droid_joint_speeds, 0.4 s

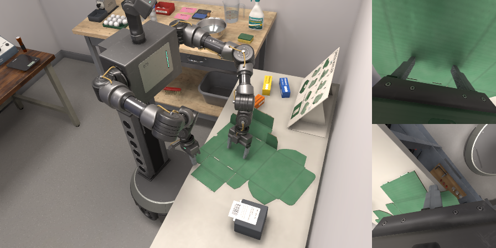R joints 93 8 -128 121 -65 -28 129, 423 -145 16, 25 -8 -97, -92 30 -26, 0. L joints 85 7 -111 72 -56 9 61, 564 27 20, -3 -24 -97, 99 -13 0, 90. Torso joints 793. Base. Camera 1085 -848 1292, -48 50 -72, 79 61 -11

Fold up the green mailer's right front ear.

[-0.02, 0.01, 0.00, -0.04, 0.02, 0.00, -0.05, 1.00, -0.02, -0.04, -0.09, -0.07, 0.08, 0.04, -0.01, 0.18, 0.000, 0.000, 0.000, 0.000]
